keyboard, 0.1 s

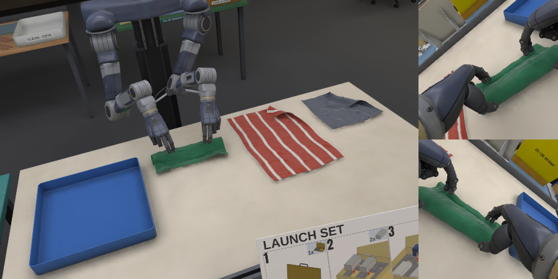R -248 843 1098, 12 99 6, 37 2 -93, 58, tips 15 10 124, 24 83 126, 6 84 125, -10 40 66, -22 39 59. L -99 843 1138, -13 99 0, -17 -2 99, 58, tips 15 -10 124, 24 -83 126, 6 -84 125, -10 -41 66, -21 -39 60. Base. Camera 916, -6 60 79, 100 10 0

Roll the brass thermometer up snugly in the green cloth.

R> f15 L> f15
